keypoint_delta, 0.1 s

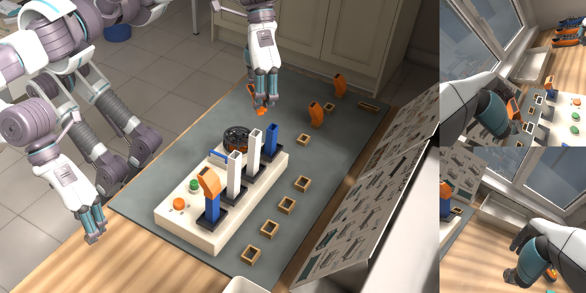R -279 841 665, -1 100 0, 67 0 -75, 45, tips 22 26 153, 30 90 155, 6 91 155. L 101 706 950, 0 100 0, -27 0 96, 36, tips 22 -30 153, 33 -86 155, 9 -86 155. Base. Camera 1077, 1 68 73, 100 -1 0

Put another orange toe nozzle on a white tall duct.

R500500500497500503503500496t500500500i500500500 L485505484512500485491499510t502479495i499511497m500511496 B500500500
